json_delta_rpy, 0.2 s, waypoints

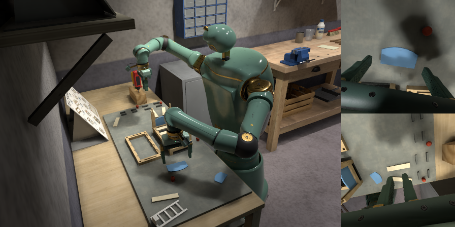R 459 -312 197, -1 0 -100, -1 -100 0, 19. L 512 203 63, -1 0 -100, 99 -17 -1, 108. Base. Camera 852 991 763, -33 -81 -48, -91 41 -7

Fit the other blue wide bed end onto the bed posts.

{"right": {"position": {"x": -0.1, "y": 0.8, "z": 0.0}, "rotation": {"roll": 0.2, "pitch": 0.0, "yaw": 0.0}}, "left": {"position": {"x": 1.4, "y": -1.8, "z": -6.7}, "rotation": {"roll": -0.2, "pitch": -0.4, "yaw": 3.4}}, "base": {"forward": 0.2, "left": 0.2, "turn_left": 0.0}}
